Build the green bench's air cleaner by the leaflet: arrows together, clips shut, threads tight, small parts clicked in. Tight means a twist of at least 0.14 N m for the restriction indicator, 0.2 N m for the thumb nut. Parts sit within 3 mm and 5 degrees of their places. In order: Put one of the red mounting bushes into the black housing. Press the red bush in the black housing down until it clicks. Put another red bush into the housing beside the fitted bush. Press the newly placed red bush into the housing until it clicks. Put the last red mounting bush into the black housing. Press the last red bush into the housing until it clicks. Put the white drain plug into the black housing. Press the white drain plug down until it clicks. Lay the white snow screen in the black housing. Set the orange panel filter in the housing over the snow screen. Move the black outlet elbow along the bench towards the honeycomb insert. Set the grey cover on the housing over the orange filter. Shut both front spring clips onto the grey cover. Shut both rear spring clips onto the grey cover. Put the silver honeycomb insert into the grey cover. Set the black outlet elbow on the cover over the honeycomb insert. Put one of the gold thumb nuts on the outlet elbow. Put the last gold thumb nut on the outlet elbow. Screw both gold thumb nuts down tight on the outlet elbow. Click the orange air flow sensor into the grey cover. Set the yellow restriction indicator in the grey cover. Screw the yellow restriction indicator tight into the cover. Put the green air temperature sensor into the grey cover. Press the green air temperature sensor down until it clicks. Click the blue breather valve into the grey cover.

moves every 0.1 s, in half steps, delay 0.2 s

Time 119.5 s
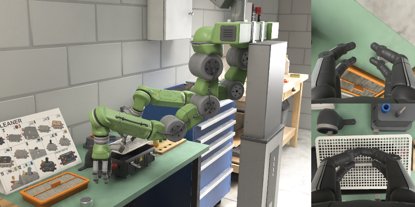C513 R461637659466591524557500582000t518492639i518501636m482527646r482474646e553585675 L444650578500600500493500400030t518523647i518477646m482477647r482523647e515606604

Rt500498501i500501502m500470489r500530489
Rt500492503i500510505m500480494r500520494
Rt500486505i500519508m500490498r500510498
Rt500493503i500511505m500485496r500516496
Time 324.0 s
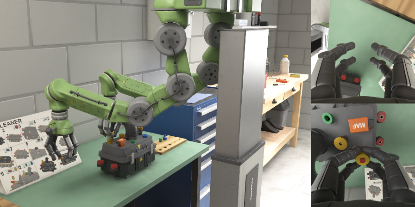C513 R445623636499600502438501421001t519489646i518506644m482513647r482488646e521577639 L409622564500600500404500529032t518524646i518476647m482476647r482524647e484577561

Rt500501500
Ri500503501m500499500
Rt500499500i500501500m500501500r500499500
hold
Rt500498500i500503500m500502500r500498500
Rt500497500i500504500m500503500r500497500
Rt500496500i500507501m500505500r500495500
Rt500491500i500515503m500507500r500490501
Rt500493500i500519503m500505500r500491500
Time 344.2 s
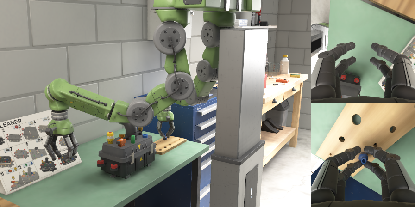C513 R511659742500600501402500481008t518488646i518511646m482508645r482489646e547584675 L409622564500600500404500529032t518524646i518476647m482476647r482524647e484577561

R452446506500494500500t500501500i500499500m500500501r500501500
R438428486500490500500m500499500
R439410459499488499500
R450402434499486499500t500501500i500499500
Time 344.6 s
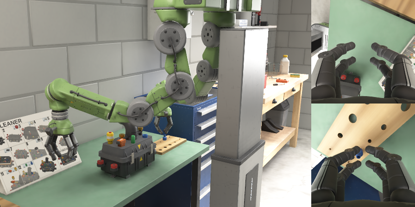C513 R506651743500600501402500480009t518487647i518512646m482513647r482488647e545583676 L409622564500600500404500529032t518524646i518476647m482476647r482524647e484577561

R462400417499484501500
R474406404499482501500
R481410397497480500500
R485418393499478499500
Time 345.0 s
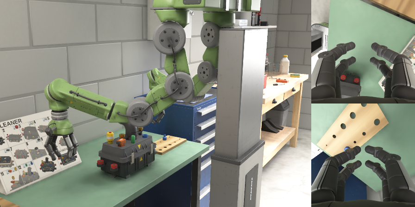C513 R495632731500600501405500470007t518489647i518512647m482512647r482488647e542581670 L408622564500600500404500529032t518524646i518476647m482476647r482524647e484577561

R488426390499478499500
R491434384497480500500
R492442377497480500500
R495454371499480499500
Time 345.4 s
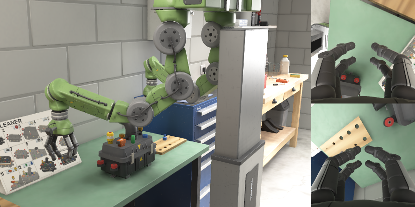C513 R492614709500600501410501456007t518489647i518511647m482512647r482488647e545578659 L409622564500600500404500529032t518524646i518476647m482476647r482524647e484577561

R497468367497480497500
R497494367496482499500
R494518373497484500500
R493546391497486500500
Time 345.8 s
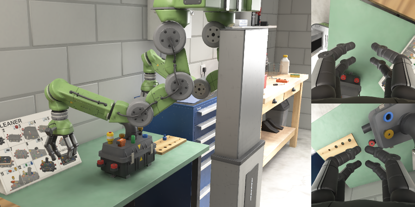C513 R490604683500600501417501444007t518489647i518511647m482512647r482488647e553570648 L409622564500600500404500529032t518524646i518476647m482476647r482524647e484577561

R493560414497490500500
R494558443497492500500
R497542466
R500522486
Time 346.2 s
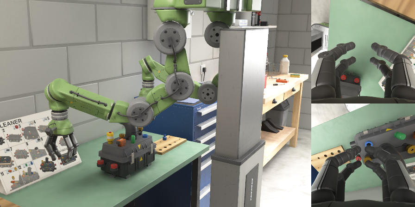C513 R488612660500600501423501436007t518489647i518511647m482512647r482488647e558577643 L409622564500600500404500529032t518524646i518476647m482476647r482524647e484577561

R504508496
hold
hold
hold
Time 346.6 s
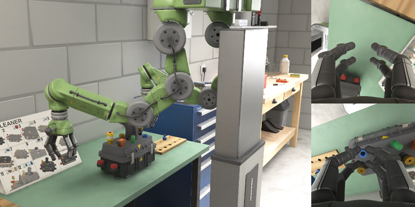C513 R487618656500600500424500435007t518489647i518511647m482512647r482488647e558581643 L408622564500600500404500529032t518524646i518476647m482476647r482524647e484577561

hold
R501500501
hold
hold
hold
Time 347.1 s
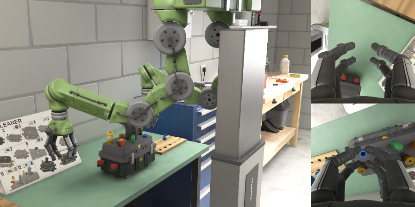C513 R487618656500600500424500435007t518489647i518511647m482512647r482488647e559581643 L408622564500600500404500529032t518524646i518476647m482476647r482524647e484577561

R501488521t500494500i500505500m500505500r500495500
R499476544500502500500t500493500i500507500m500506500r500494500e487474507 Le500502500
R499472575500504500500i500506500
R502476600500506500500r500497500
